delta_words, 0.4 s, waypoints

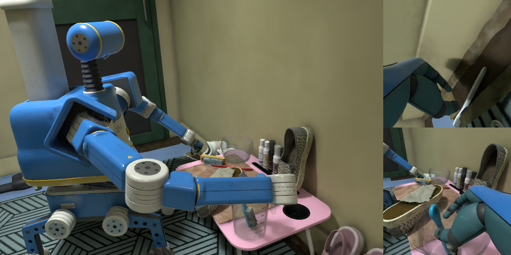R 127 538 776, -52 77 38, 49 -10 87, 14, tips 15 28 124, 15 68 125, 7 45 64. L -40 855 1758, -31 87 40, -79 0 -61, 12, tips 15 -28 124, 15 -66 125, 6 -44 74. Base. Camera 918, -3 36 93, 100 7 0

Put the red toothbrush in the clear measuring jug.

R open 10t500493501i500505501m500500509 L right 0 open 1t500500500i500499500m500500500 B500500500
